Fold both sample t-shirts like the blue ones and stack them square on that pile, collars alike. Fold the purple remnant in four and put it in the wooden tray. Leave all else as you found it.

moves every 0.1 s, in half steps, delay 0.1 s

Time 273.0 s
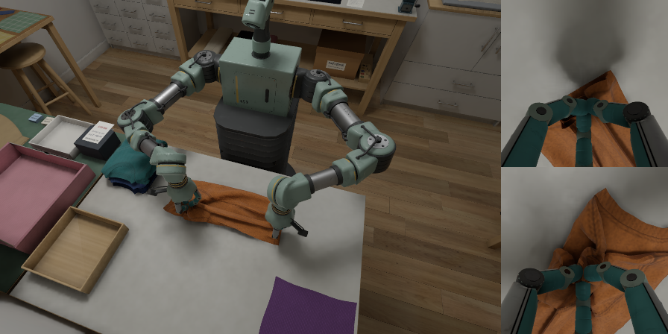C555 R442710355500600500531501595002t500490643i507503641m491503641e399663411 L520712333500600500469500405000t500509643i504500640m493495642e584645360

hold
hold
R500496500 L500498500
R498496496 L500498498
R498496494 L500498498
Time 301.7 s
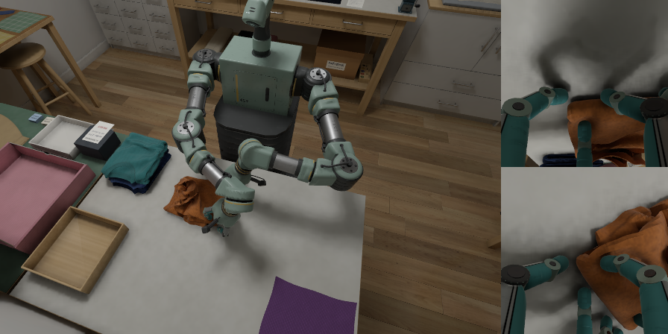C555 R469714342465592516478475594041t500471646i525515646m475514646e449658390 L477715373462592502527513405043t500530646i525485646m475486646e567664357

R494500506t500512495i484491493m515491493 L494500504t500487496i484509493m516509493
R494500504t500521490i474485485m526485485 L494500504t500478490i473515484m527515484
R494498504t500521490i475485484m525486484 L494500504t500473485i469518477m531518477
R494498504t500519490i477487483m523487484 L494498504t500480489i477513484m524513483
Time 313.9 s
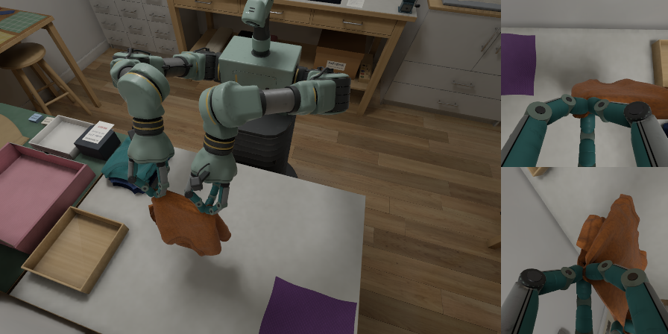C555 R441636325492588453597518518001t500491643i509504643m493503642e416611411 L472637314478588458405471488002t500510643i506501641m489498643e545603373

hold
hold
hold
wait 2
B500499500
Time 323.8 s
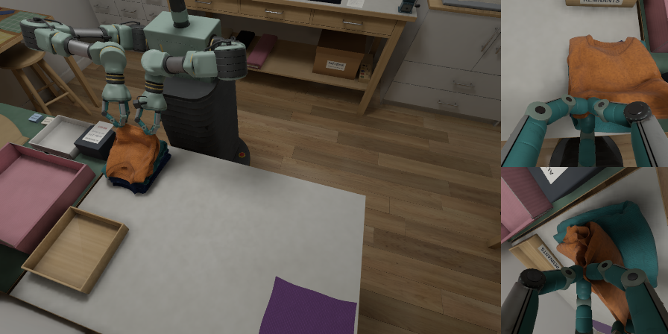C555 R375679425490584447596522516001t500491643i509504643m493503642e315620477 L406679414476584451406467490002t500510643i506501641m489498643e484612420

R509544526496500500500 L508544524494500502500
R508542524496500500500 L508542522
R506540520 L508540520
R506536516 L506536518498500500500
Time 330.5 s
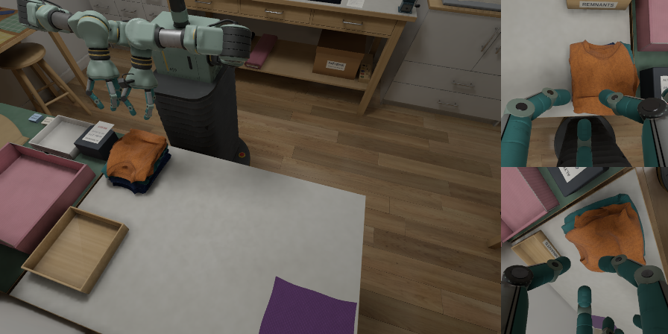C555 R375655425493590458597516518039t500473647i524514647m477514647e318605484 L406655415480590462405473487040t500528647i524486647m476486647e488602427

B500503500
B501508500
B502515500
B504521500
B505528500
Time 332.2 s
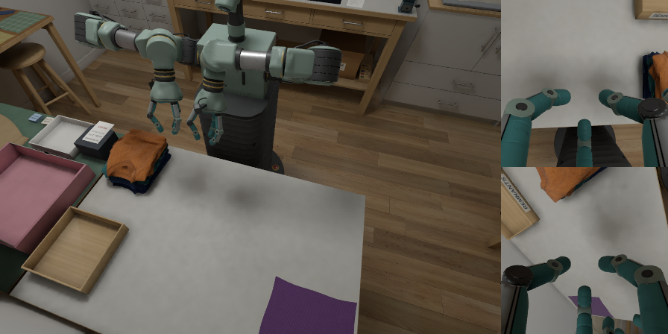C555 R436655395493590458597516518039t500473647i524514647m477514647e379605453 L467655384480590462405473487040t500528647i524486647m476486647e548602396

B512576500
B511576500
B511576500
B511575500
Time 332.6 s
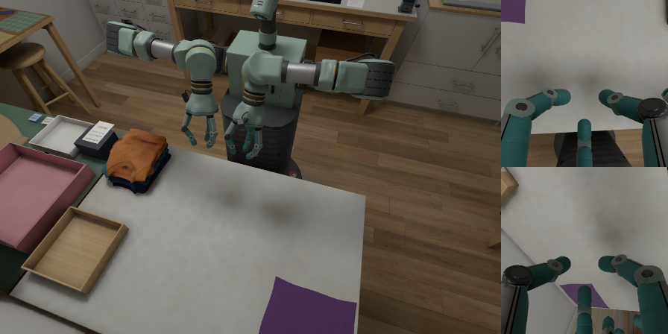C555 R465655380493590458597516518039t500473647i524514647m477514647e407605439 L495655370480590462405473487040t500528647i524486647m476486647e577602382

B512573500
B511571500
B511568500
B510565500
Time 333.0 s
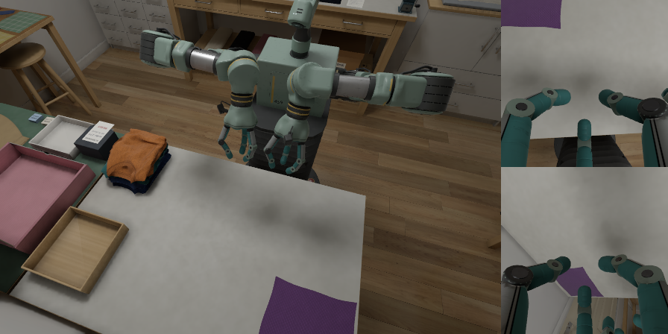C555 R492655366493590458597516518039t500473647i524514647m477514647e435605425 L523655356480590462405473487040t500528647i524486647m476486647e604602368

B510562500
B509558500
B508553500
B507547500
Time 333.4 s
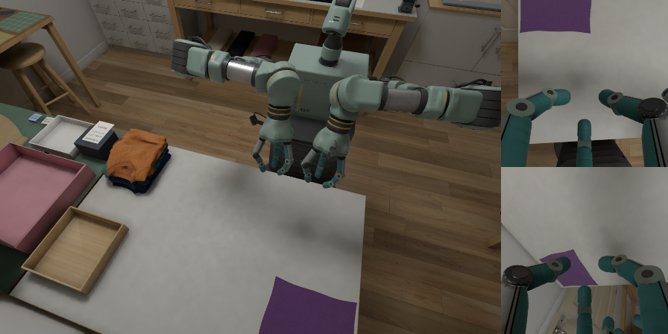C555 R516655354493590458597516518039t500473647i524514647m477514647e458605413 L547655344480590462405473487040t500528647i524486647m476486647e628602356

B506542500
B506536500
B505531500
B504525500
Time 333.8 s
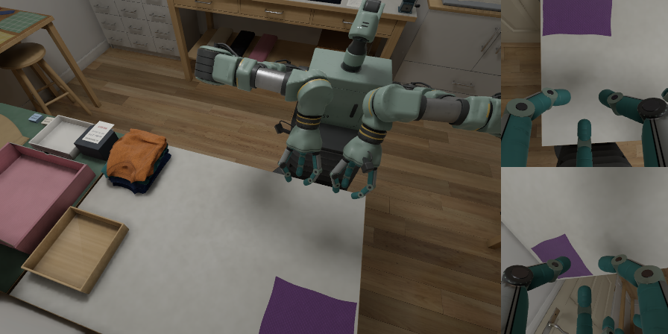C555 R532655346493590458597516518039t500473647i524514647m477514647e475605405 L563655336480590462405473487040t500528647i524486647m476486647e644602348

B502518500
B502511500
B501505500
hold
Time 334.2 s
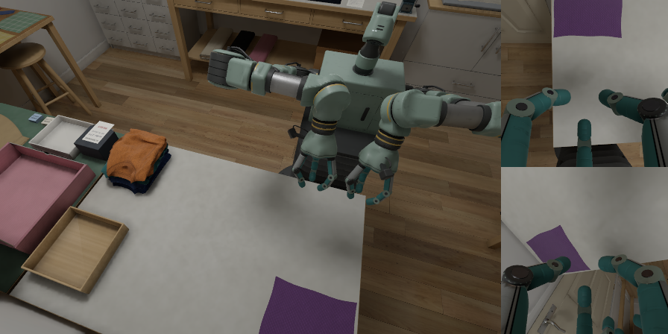C555 R540655342493590458597516518039t500473647i524514647m477514647e482605402 L571655332480590462405473487040t500528647i524486647m476486647e651602344

hold
hold
hold
hold
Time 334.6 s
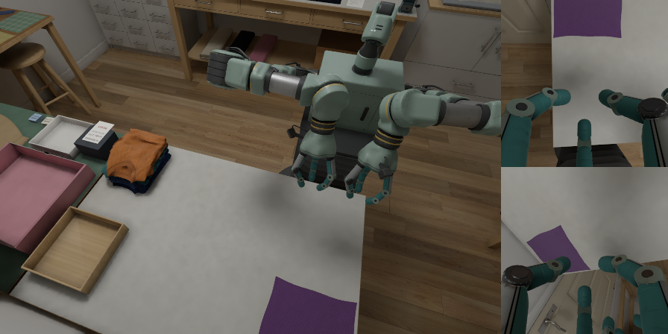C555 R539655343493590458597516518039t500473647i524514647m477514647e482605401 L570655332480590462404473487040t500528647i524486647m476486647e651602344

R500500494500508498500 L506500494502492502500
R498504488502514496500 L506504484504486504500t500499500
R494508480504522492500 L510508476506478504500
R494510478504524490500i499500500 L509510470508476504500i498501500m502501500
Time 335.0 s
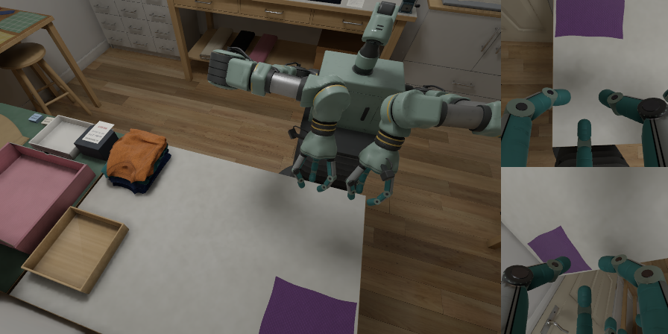C555 R539656342492591458598515515039t500473647i524514647m477514647e483605401 L571656331481591462405473483040t500528647i524486647m476486647e652602344

R493512474504528490500 L511512468510472506500i499500500m501501500
R493514472504530490500t500501500 L511514466510470506500t500499500i498501500m502501500
R491518468504534490500 L511518464510466506500i500499500m500500499
R491520466504536488500m501499500 L511522460510464506500i500500499m500501500
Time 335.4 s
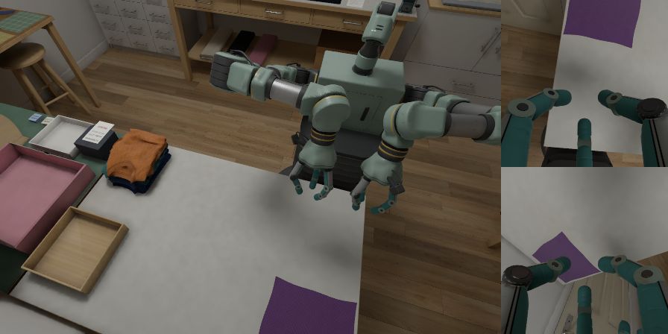C555 R538658337492592462600509499038t500473647i523514647m477514647e485606398 L573658325484592465410471466037t500527647i523487647m477487647e652605342

R489526464504538488500 L509526456512464508500i500500499m499500500
R489528462506538486500t500501500i499499500 L509528454512462508500i499501500m501500500
R487532460506538486500 L507532452512460508500m501500500
R487534458506540486500i499499500m501500500 L505534452512458508500i501500500
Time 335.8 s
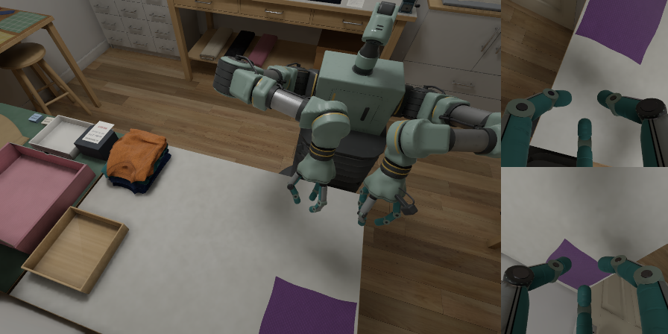C555 R536663330490594467597502476037t500474647i523513647m477513647e487607394 L574663317487594468422471445036t500526647i522487646m477487646e652609339

R485538456506542486500 L503538452514458508500t500496499i496502499m505503499
R485540454506542486500t500501500i499500500m501499500 L501538450514458508500t500499500i499500500m500501500
R483540454506544484500 L499542450514458508500t500496499i495503499m504503499
R485544454506544484500t500502499i499499499m501499499 L497544450512458508500t500501500i501500500m499500500
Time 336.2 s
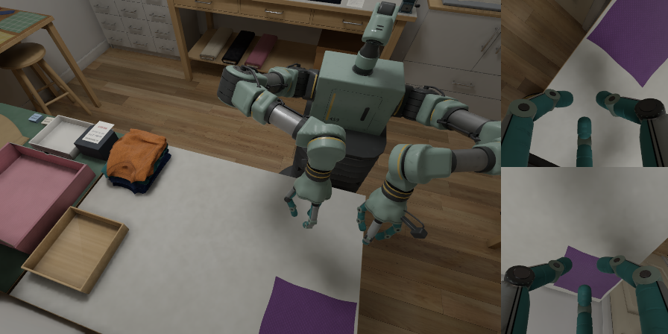C555 R533670322491596473588495452035t500475647i522513647m478513647e490611389 L575670308491596474440474424031t500524646i520488646m480489646e650615336

R483544452504544486500i499499500m501500500 L495544450512458510500t500500501i501500501
R483546452504540486500 L491544450512460508500t500501501
R483548452506528490500 L489546450512472506500m499499501
R483550454508514494500t500499500 L487550450510486500500
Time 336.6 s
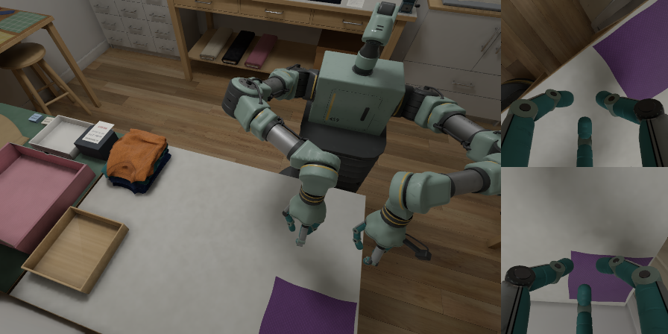C555 R531678313494598479571489431032t500477646i521512647m479512647e493617384 L574678299492598480463478410032t500524647i521488647m479489646e646623333

R483554454508504496500 L487554452508496498500
R483554454508500498500 L485556452506500498500
R481556454508498498500 L485558454506500498500
R483558456506498498500 L485556454506500498500
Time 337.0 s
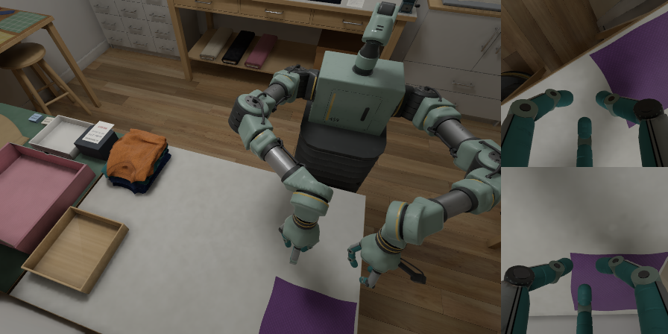C555 R527688305497599485566491426032t500476646i521512647m479512647e497626377 L572688290493599486469484406033t500524647i521488647m479488647e639630331

R483558458506500498500 L487556458506500498500
R483556462506500498500 L487554460506500498500
R485552464506500498500 L489554462506500498500
R487550466504500498500 L489550464506500498500
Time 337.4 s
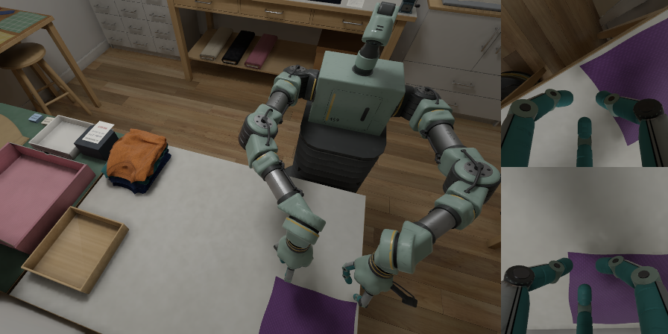C555 R524699297498599489566493426032t500476646i521512647m479512647e504636371 L569699282495599490469489406033t500524647i521488647m479488647e630638330

R487544470504500500500 L489544468504500498500
R490538476502500500500 L492538476
R494524486502500500500 L496524486502500500500
L500510496500500500500
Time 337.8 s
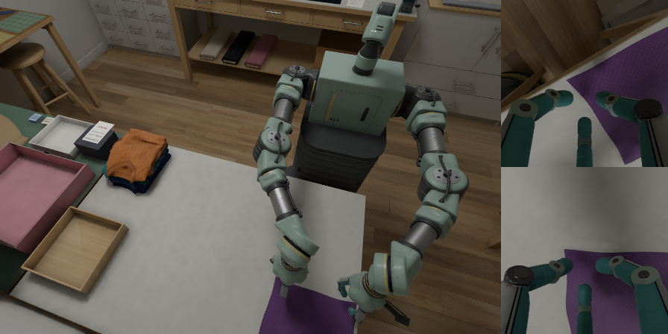C555 R522708290499600493566495425032t500476646i521512647m479512647e514646365 L567708275496600494469493405033t500524647i521488647m479488647e617645332

hold
hold
hold
hold
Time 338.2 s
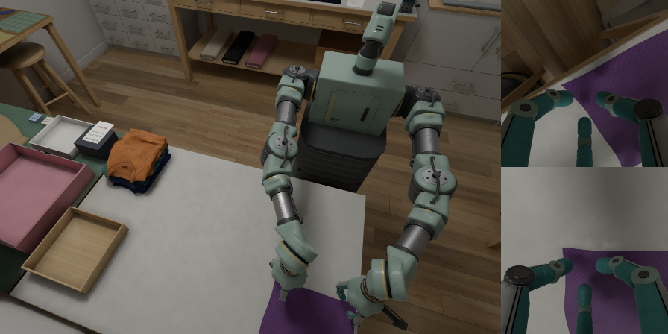C555 R522709289499600493566495425032t500476646i521512647m479512647e518648364 L567709274496600494469493405033t500524647i521488647m479488647e614647333

hold
L504496508
L504496512
hold
hold
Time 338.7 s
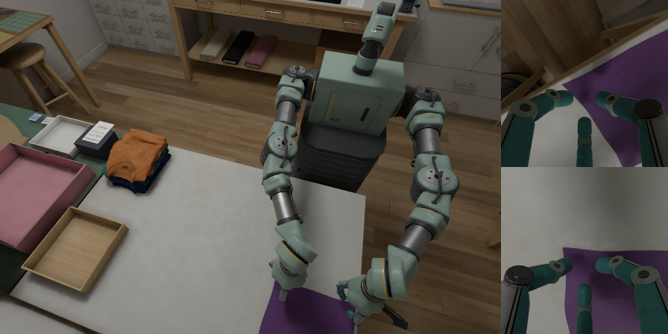C555 R522709289499600493566495425032t500476646i521512647m479512647e518648364 L567709274496600494469493405033t500524647i521488647m479488647e615647333

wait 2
R500504508 L502504504
R500510506 L502510504
R498518506 L502516502
R498520504 L502520500
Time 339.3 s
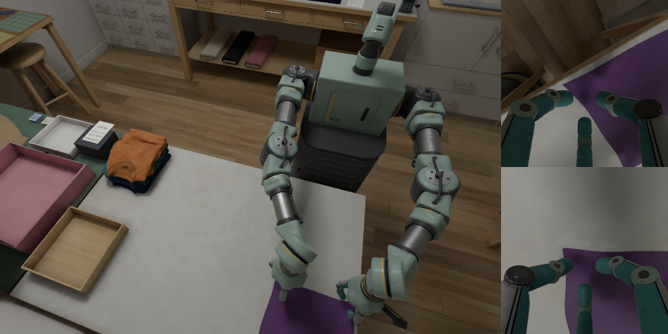C555 R522710289499600493566495425032t500476646i521512647m479512647e518648364 L567710274496600494469493405033t500524647i521488647m479488647e615647332

R498522506498500500500 L500522500
R498522506 L500524502
R496518506 L500520502498500500500
R496516506t500502500i498499500m502499500 L502516504t500499499i498501499m502501499
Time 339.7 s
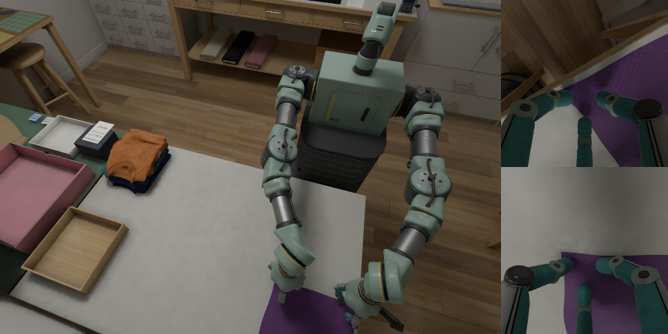C555 R521714288499600493566495425032t500476646i521512647m479512647e518651364 L567714273496600494469493405033t500524647i521488647m479488647e612650333

R502508506t500504499i494497498m506496498 L502508506t500495499i494503498m506503498
R504504506t500502501i497498500m503498500 L500504506t500496500i497502500m503502500
R506504506t500505499i492496497m508495497 L498502506t500495499i494503498m506504498
R506504506t500513495i483490491m517490491 Lt500488495i485508493m515509493
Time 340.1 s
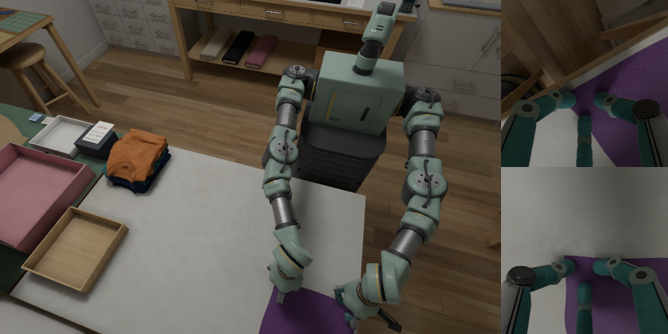C555 R521716288499600492566495425024t500479646i517510646m483510646e519653364 L566717273496600493469492405024t500521646i517490646m482490646e611652334

R508504506t500521489i474485482m526485482 L498500508t500481490i476513485m524514485
R508502504t500517491i480488486m520488486 L498498508t500478487i474515480m526515480
R508496506t500512494i484492490m516492490 Lt500482489i478512482m522512482
Rt500514492i481491486m519491486 L500498510t500485491i479511484
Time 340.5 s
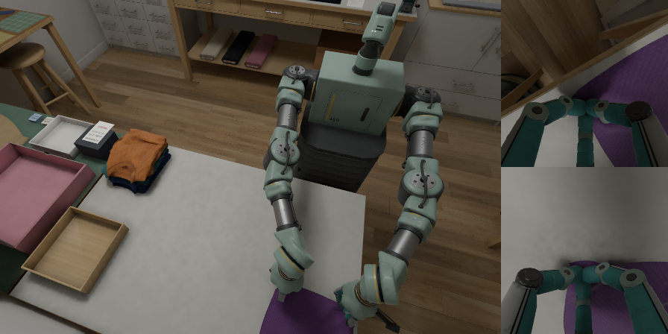C555 R521717288499600492566495425000t500491641i506501640m495501640e521653363 L565717273496600493469492405000t500507640i505498639m495499640e610653334

R504496508t500517489i478489482m523489482 L500496510t500484490i479511483m522511482
R504496506t500518488i476488480m524488480 L498496510t500483489i478512482m523511481
Rt500518488 L498496510t500482488i477512481m524512480
R506496508
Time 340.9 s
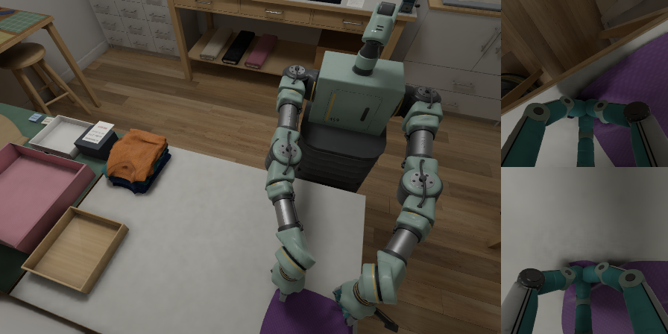C555 R522717287499600492566495425000t500492641i505501640m495501640e522654363 L565717273496600493469492405000t500508641i504498640m494499640e609653334

R506496508t500519488 L500498510t500481488i477513481m525512480
R506496508m525488480 L500498510
R506496508 L498496510
R506498510i476487480m525487479 Lt500481487i476513480
